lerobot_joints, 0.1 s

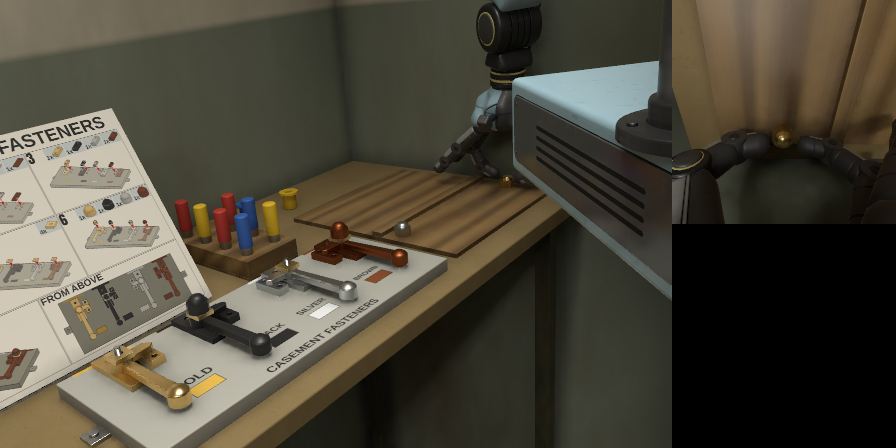R joints -3 52 3 101 -9 21 -33, 754 63 22, 11 -1 -99, 69 72 7, 30, tips 0 -28 158, 30 125 157, 0 25 160, -30 125 157. Torso joints 622. Base. Camera -372 403 401, 94 -1 -35, -6 -99 -11
{"j1.pos": -3.5, "j2.pos": 51.6, "j3.pos": 2.8, "j4.pos": 101.3, "j5.pos": -8.9, "j6.pos": 21.0, "j7.pos": -32.7, "grip.pos": 20, "thumb_x.pos": 0.0, "thumb_y.pos": -28.1, "thumb_z.pos": 157.9, "index_x.pos": 30.3, "index_y.pos": 124.5, "index_z.pos": 157.0, "middle_x.pos": 0.0, "middle_y.pos": 25.4, "middle_z.pos": 159.8, "ring_x.pos": -30.3, "ring_y.pos": 124.6, "ring_z.pos": 157.0, "t1.pos": 621.7, "forward.pos": 0.0, "left.pos": 0.0, "turn_left.pos": 0.0}

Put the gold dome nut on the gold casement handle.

{"j1.pos": -3.6, "j2.pos": 51.7, "j3.pos": 2.7, "j4.pos": 101.5, "j5.pos": -8.9, "j6.pos": 20.7, "j7.pos": -32.6, "grip.pos": 20, "thumb_x.pos": 0.0, "thumb_y.pos": -28.1, "thumb_z.pos": 157.9, "index_x.pos": 30.3, "index_y.pos": 124.3, "index_z.pos": 157.4, "middle_x.pos": 0.0, "middle_y.pos": 25.5, "middle_z.pos": 159.7, "ring_x.pos": -30.3, "ring_y.pos": 124.7, "ring_z.pos": 156.9, "t1.pos": 621.7, "forward.pos": -0.1, "left.pos": 0.0, "turn_left.pos": 0.0}
